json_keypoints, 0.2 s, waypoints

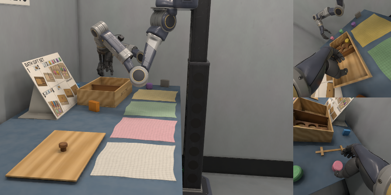R 483 -355 78, -18 20 -96, 63 77 4, 64, tips 15 7 125, 21 86 126, 4 86 125, -12 87 121, -28 89 109. L 372 141 202, 0 0 -100, 1 100 0, 30, tips 15 -24 124, 21 -69 125, 4 -69 125, -12 -70 121, -27 -72 109. Base. Camera 34 1750 475, 8 -96 -26, -100 -8 2
{"right": {"points": [504.2, -378.5, 193.9, 455.8, -387.0, 76.6, 509.2, -322.0, 80.1], "thumb": [15.3, 7.1, 124.7], "index": [20.6, 86.2, 125.7], "middle": [4.4, 86.5, 125.4], "ring": [-12.1, 86.5, 121.5], "little": [-27.7, 88.9, 109.3]}, "left": {"points": [371.8, 140.5, 322.1, 372.2, 165.5, 202.1, 371.6, 115.7, 202.1], "thumb": [15.1, -24.4, 124.3], "index": [21.1, -69.4, 125.0], "middle": [4.2, -69.0, 124.9], "ring": [-12.3, -70.0, 121.4], "little": [-27.4, -71.5, 109.4]}, "base": [0.0, 0.0, 0.000]}

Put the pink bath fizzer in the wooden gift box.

{"right": {"points": [503.7, -377.8, 185.2, 455.5, -386.8, 67.8, 509.2, -321.5, 71.2], "thumb": [15.3, 6.9, 124.7], "index": [20.5, 86.4, 125.7], "middle": [4.4, 86.7, 125.4], "ring": [-12.1, 86.7, 121.5], "little": [-27.7, 88.9, 109.7]}, "left": {"points": [372.1, 140.5, 322.0, 372.5, 165.4, 202.0, 371.9, 115.5, 202.0], "thumb": [15.0, -24.5, 124.3], "middle": [4.2, -68.7, 125.0], "ring": [-12.4, -69.3, 121.4], "little": [-27.5, -72.3, 109.4]}}
